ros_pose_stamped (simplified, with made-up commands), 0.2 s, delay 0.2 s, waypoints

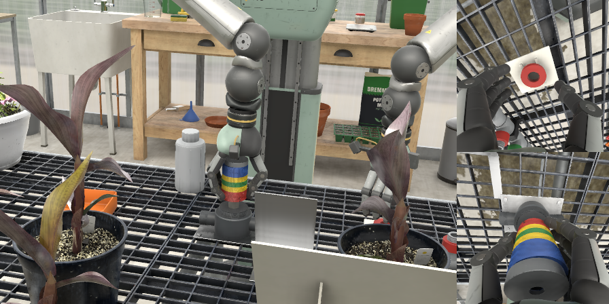R 549 -4 850, 1 -4 -100, 16 -99 4, 47, tips 0 -31 145, 23 26 146, 0 34 147, -23 23 146. L 457 311 818, 0 0 -100, -91 43 0, 71, tips 0 45 145, 23 -44 147, 0 -44 147, -23 -44 147. Base. Camera 1621 217 1337, -92 -20 -34, -23 97 4
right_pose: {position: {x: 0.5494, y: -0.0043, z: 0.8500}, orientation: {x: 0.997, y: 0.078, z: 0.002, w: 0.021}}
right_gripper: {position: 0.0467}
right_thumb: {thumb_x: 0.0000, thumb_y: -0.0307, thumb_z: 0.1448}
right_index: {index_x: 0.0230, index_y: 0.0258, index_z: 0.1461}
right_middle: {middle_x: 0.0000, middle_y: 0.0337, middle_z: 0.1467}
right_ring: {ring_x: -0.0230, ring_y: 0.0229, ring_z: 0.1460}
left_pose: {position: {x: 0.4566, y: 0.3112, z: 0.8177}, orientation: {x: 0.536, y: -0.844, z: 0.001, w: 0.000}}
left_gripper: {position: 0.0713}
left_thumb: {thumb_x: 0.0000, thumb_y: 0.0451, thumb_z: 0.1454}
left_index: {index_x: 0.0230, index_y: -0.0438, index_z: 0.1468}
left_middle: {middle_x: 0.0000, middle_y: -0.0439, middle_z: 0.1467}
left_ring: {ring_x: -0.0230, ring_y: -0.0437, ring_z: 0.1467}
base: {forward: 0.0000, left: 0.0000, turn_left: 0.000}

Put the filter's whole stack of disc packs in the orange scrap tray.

right_pose: {position: {x: 0.5495, y: -0.0046, z: 0.8628}, orientation: {x: 0.997, y: 0.074, z: -0.002, w: 0.020}}
right_gripper: {position: 0.0320}
right_thumb: {thumb_x: 0.0000, thumb_y: -0.0124, thumb_z: 0.1396}
right_index: {index_x: 0.0230, index_y: 0.0178, index_z: 0.1445}
right_middle: {middle_x: 0.0000, middle_y: 0.0234, middle_z: 0.1447}
right_ring: {ring_x: -0.0230, ring_y: 0.0171, ring_z: 0.1443}
left_pose: {position: {x: 0.4564, y: 0.3107, z: 0.8178}, orientation: {x: 0.536, y: -0.844, z: 0.001, w: 0.001}}
left_gripper: {position: 0.0723}
left_thumb: {thumb_x: 0.0000, thumb_y: 0.0455, thumb_z: 0.1454}
left_index: {index_x: 0.0230, index_y: -0.0438, index_z: 0.1469}
left_middle: {middle_x: 0.0000, middle_y: -0.0445, middle_z: 0.1469}
left_ring: {ring_x: -0.0230, ring_y: -0.0443, ring_z: 0.1467}
base: {forward: -0.0005, left: -0.0001, turn_left: 0.000}
